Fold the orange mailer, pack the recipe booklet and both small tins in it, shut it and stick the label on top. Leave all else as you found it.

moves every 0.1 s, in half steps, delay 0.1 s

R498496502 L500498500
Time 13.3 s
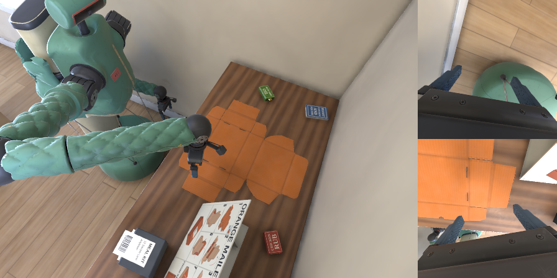C558 R497706352500600500486500401110e378635317 L437864531512599493468497405110e317816589

R498494502 L500496502
R498490502e504494500 L498492502e502494498
R498484504e504486500 L498486502e500486498
R498476504e504480498 L500480500e502480498
R498470502e504476498 L500474500e502476498
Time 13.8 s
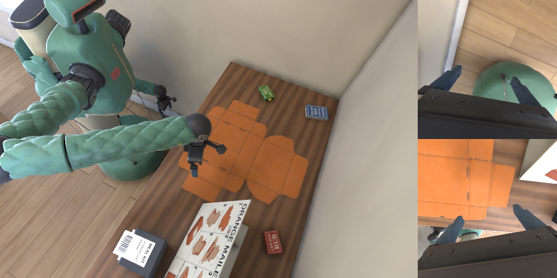C558 R497704352500600500486500401110e378633317 L437862531512599493468497405110e317814589

R500464502e504470498 L500466500e502470498
R500460502e504464500 L498460502e502464498
R498454502e502460500 L500456502e502462498
R498446504e502458500 L500450502e502460498
R498444504e502458500 L500446500e504460498
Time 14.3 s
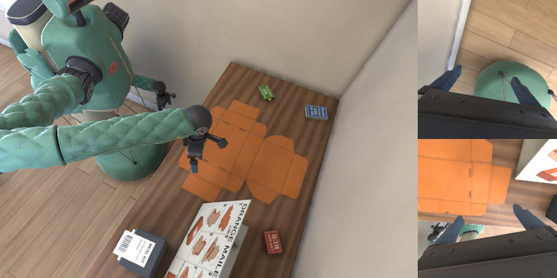C558 R497694352500600500486500401110e378624317 L437851531512599493468497405110e317805589

R498448502e502456500 L500450500e502460498
R500456502e504458500 L500458500e502460498
R500456502e504460500 L498458502e502460498
R498456502e502462498 L498456502e502462498
R498458502e502462498 L500460502e502462498
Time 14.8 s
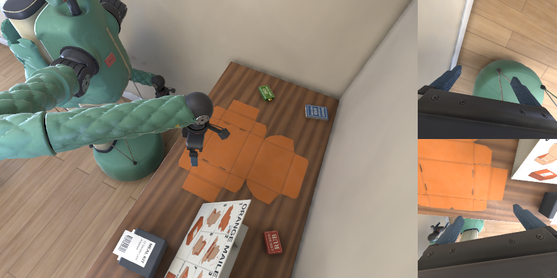C558 R497681352500600500486500401110e378612317 L437839531512599493468497405110e317794589

R498456502e504460498 L500458500e502460498
R498454504e504460498 L500458500e502460498
R498452504e504458500 L500454502e502460498
R498454502e504460500 L500456502e502460498
R498454502e504460500 L498456502e502460498
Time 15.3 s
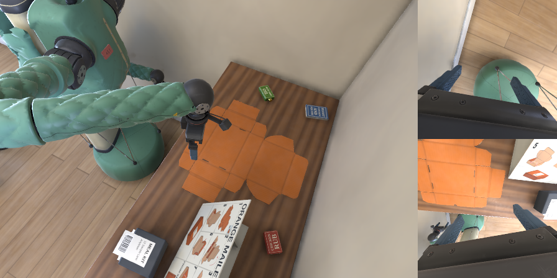C558 R497670352500600500486500401110e377601317 L437827531512599493468497405110e317782589

R498456502e504460500 L498458500e502462498
R498458504e504462500 L500458500e502462496
R500458504e504462498 L500460502e502462496
R500458502e504462498 L500460502e502462498
R498454502e502460500 L498456502e502462498
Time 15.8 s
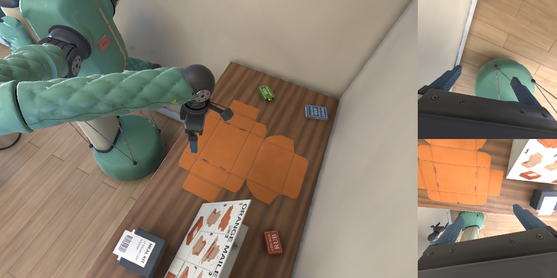C558 R497659352500600500486500401110e377589317 L437816531512599493468497405110e317771589

R498454504e502460500 L498456500e502462498
R498456504e504462498 L498460502e502462498
R498456502e504462498 L500460502e504462498
R498458502e504462498 L500460502e504462497
R498454504e504460500 L500456500e502460496
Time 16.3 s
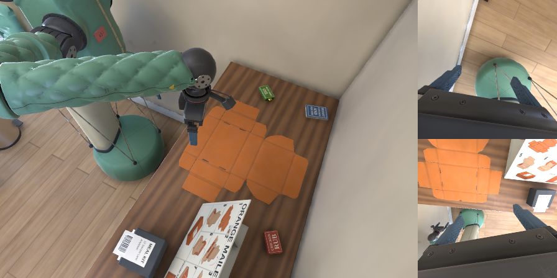C558 R497647352500600500486500401110e377578317 L437805531512599493468497405110e317760589

R498456504e504460498 L500458502e502460498
R498454504e504460500 L498456502e502460498
R498452502e504458500 L498454502e502460498
R498454502e504460500 L500456502e504462497
R498454504e504460498 L500456502e504462497
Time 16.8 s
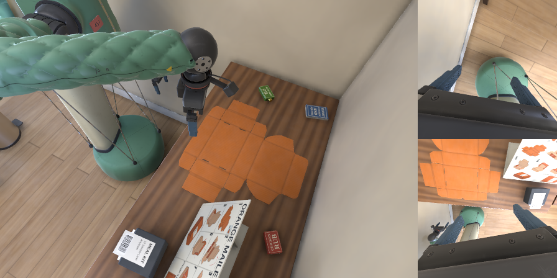C558 R497636352500600500486500401110e377567317 L437793531512599493468497405110e317748589

R498454504e504460498 L500456500e502460496
R498456502e504460500 L498456500e502460496
R498456502e504458500 L498456502e502460498
R498456504e504460500 L498460502e504462498
R498456504e504462498 L500460502e504462498
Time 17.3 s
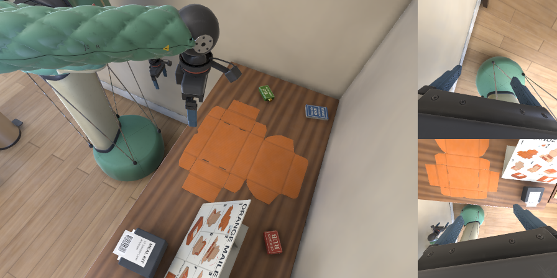C558 R497624352500600500486500401110e377555317 L437782530512599493468497405110e317736589

R498452504e504460498 L500454502e504460497
R498454504e504458498 L500456502e502460496
R498454504e504458500 L498456502e502460496
R498456504e504460500 L498458502e502462498
R498462502e504464498 L500464502e504464498
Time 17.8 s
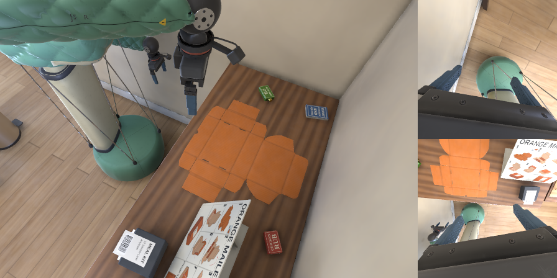C558 R497613352500600500486500401110e377544317 L437770530512599493468497405110e317725589

R498468502e506466497 L500470502e502464496
R498474504e504472498 L500474502e502470496
R498482504e504484498 L498484502e502484496
R498488504 L498490502e504496498
hold
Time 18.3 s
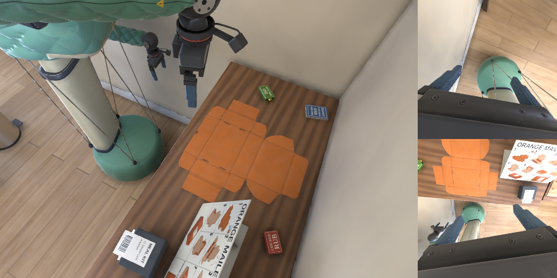C558 R497607352500600500486500401110e378535317 L437764531512599493468497405110e317716589

hold
hold
R498492502 L498494502
R498482502e504488500 L498484502e502490496
R498466504e504472498 L500470502e502472496
R498452504e504458500 L500454502e504460497
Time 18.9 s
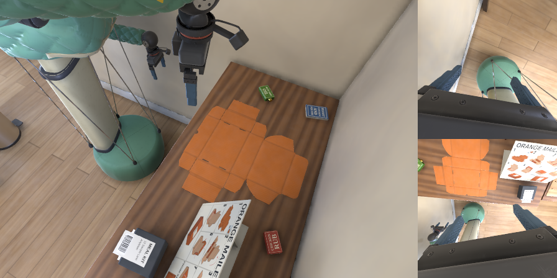C558 R497604352500600500486500401110e378534317 L437761530512599493468497405110e317715589

R496444503e502456500 L498446502e504460497
R498444504e502456500 L498446502e504462497
R498452504e504460500 L500454502e504464497
R498456504e504460500 L500458502e504464497
R498460502e504462498 L500462502e504464497
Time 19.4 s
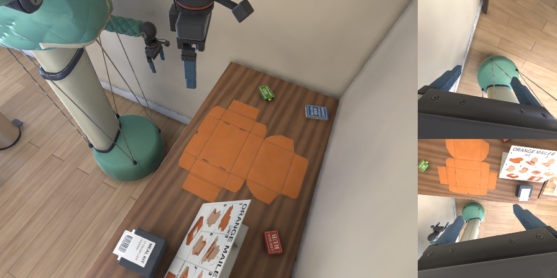C558 R497591352500600500486500401110e377522317 L437748531512599493468497405110e317703589

R498468502e506464497 L498470502e502462496
R498482504 L498484502e502478496
L498496502
hold
hold
